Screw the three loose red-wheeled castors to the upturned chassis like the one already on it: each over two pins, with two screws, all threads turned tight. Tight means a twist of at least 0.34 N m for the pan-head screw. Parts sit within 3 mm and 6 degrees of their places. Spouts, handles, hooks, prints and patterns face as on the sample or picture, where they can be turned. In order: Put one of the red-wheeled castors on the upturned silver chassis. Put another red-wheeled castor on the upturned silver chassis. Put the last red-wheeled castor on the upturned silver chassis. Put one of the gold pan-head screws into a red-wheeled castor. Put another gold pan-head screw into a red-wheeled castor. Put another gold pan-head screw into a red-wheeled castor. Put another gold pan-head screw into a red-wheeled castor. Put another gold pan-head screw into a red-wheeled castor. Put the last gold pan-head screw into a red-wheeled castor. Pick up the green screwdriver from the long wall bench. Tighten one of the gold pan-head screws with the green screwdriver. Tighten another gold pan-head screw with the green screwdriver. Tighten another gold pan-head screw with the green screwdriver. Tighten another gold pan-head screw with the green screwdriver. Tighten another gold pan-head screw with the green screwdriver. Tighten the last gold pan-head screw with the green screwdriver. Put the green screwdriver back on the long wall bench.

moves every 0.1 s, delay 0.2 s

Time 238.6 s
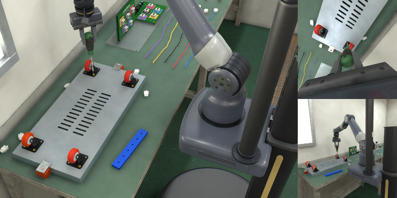C545 R443718549500600500420500441031e511630509

R501499501501443500500
R501499500501443500500
R501499500500443500500
R501499500500443500500
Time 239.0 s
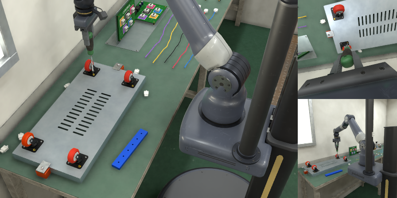C545 R443718550500600500492500400031e511630510

R501499500500444500500
R501499500500443500500
R501499500500444500500
R501499500501443500500
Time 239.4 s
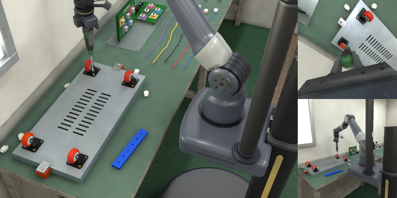C545 R443718550500600500562500422031e511630510

R500499500501443500500
R500499500500443500500
R501499500500443500500
R501499500500447500500
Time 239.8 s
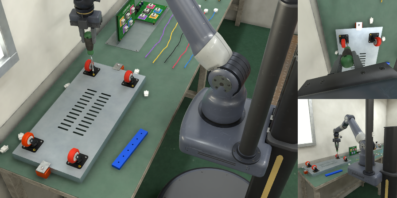C545 R443718550500600500600500506031e511630510

R501502499500467500500
R501506499500492500500
R501504500500522501500
R502501500500546501500
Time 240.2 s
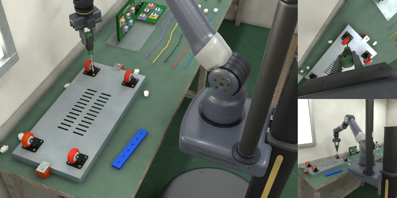C545 R443719550500600500579500562031e510631510

R502501500500555500500
R501501500500557500500
R501501500500557500500
R501501500500558501500
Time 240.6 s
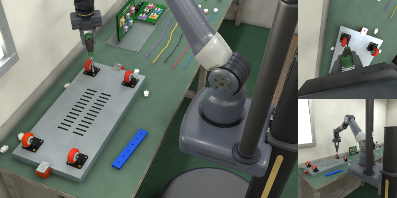C545 R443719550500600500600500500031e510630510

R502501500500558501500
R501501500500558501500
R501501499500558501500
R501501499500558501500
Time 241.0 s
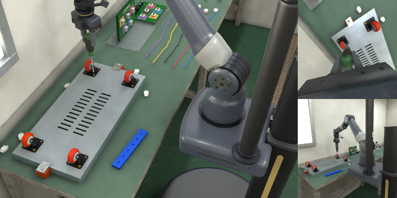C545 R443719550500600500565500424031e511630510

R501501499500557501500
R500501500499558501500
R500501500500559501500
R500501499500559501500
